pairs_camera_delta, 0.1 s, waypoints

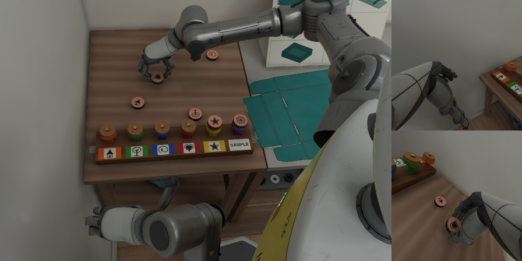R -126 -177 1137, -9 50 86, -98 9 -15, 36, tips 14 22 134, 25 74 136, 7 74 135, -11 44 65. L -163 191 796, -10 18 98, 99 1 10, 104, tips 9 10 133, 25 -112 135, 6 -113 135, -11 -113 131. Base. Camera 1718, 7 -51 -86

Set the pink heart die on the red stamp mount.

R: position x=+45 y=+53 z=-67 rotation rx=+1.0 ry=-8.6 rz=-15.5 grip=-14 thumb thumb_x=+0 thumb_y=+14 thumb_z=-2 index index_x=-1 index_y=-6 index_z=-1 middle middle_x=+0 middle_y=-7 middle_z=-2 ring ring_x=+0 ring_y=+1 ring_z=-3 | L: position x=+0 y=+0 z=+0 | base forward=+0 left=+0 turn_left=+0.0
